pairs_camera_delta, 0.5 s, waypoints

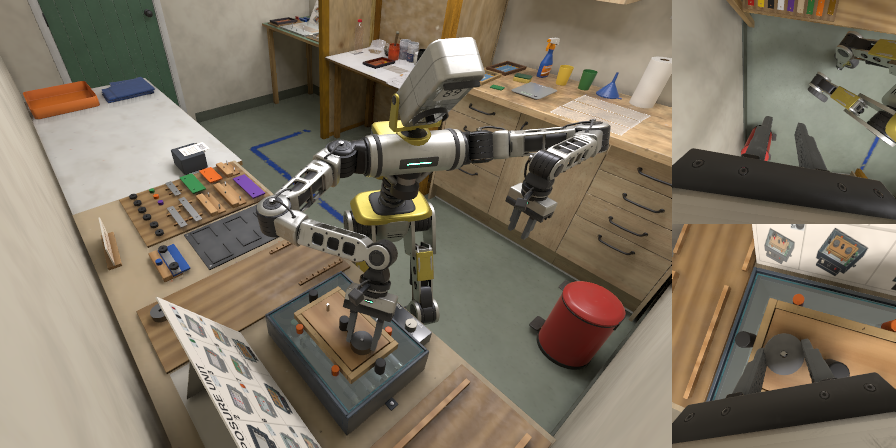R 60 267 882, -18 96 22, -93 -24 28, 48. L 509 17 1066, -2 77 63, -53 -54 65, 32. Base. Camera 888, 1 -77 -64

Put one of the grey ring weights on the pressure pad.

R: position x=+0 y=-1 z=+0 rotation rx=+0.0 ry=-0.1 rz=+0.1 grip=+13 | L: position x=+0 y=+0 z=+0
